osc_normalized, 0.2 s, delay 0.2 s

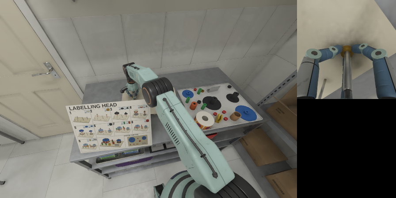R 670 179 880, 0 0 -100, 100 4 0, 23, tips 0 -19 146, 18 11 146, -17 10 146. Base. Head -12 50. Camera 44 194 1564, 63 -14 -76, -21 -98 0

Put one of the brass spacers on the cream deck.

[0.000, 0.000, 0.000, 0.000, 0.000, 0.000, 0.44, 0.000, -0.031, 0.000, 0.019, 0.011, 0.000, -0.022, 0.013, 0.000, 0.000, 0.000, 0.000, 0.000, 0.000]
